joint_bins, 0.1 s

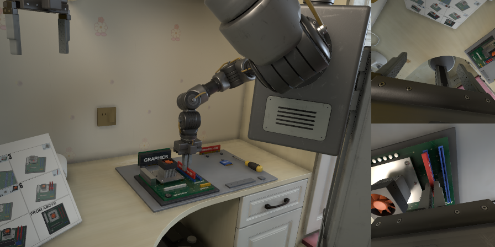R joints 68 41 -103 92 -63 -17 -8, 465 -313 822, 0 -1 -100, -55 -83 1, 6. L joints 138 25 -133 84 -78 44 137, 553 311 1307, 0 0 -100, 0 -100 0, 110. Torso joints 851. Base. Camera 8 787 1351, 38 -88 -27, -91 -41 7

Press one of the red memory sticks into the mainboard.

127 127 128 126 129 128 126 0 127 127 128 127 128 128 127 255 128 128 128 128
